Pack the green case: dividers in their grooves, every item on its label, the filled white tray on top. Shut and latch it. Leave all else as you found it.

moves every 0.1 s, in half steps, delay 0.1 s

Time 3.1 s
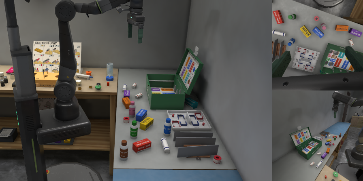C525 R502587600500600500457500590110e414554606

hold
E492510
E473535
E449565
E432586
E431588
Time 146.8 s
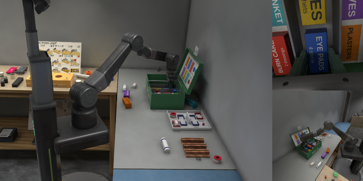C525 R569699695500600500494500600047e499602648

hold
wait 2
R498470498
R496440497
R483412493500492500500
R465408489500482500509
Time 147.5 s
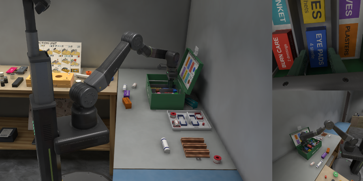C525 R568691694500600500493500600043e496596645

R448424484500472500500
R438450483500464500500
R434474482500462500500
R432488480500462500500
R430496480500462500500
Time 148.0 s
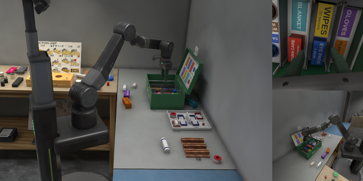C525 R553677691500600500465500593052e484582638

R432498480500462500500
R432498480500462500500
R432498480500462502500
R430498480500462502500
R432498480500462500500
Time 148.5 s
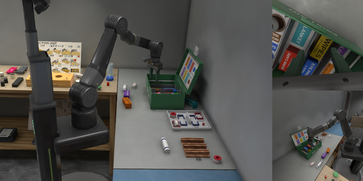C525 R535676686500600500434500575052e472572632

R432498480500462500500
R432498480500462500500
R432498482500462500500
R432498480498462500500
R432498480500462500500
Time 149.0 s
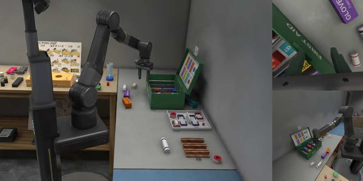C525 R519676681500600500414500550052e464567627

R432500480500462502500
R432502480500462502500
R432510482500462500500
R436530482500464500500
R444554484500468500500
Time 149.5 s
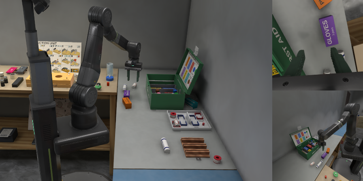C525 R499678676501600500401501513052e453562620

R465560489500480500500
R487550494
R498530498
hold
hold
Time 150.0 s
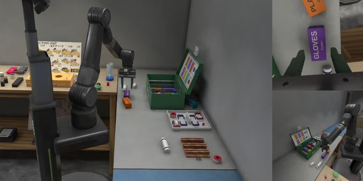C525 R493690675500600500400500501052e454564625

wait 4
R500500498
hold
hold
hold
R500514498
R500530498
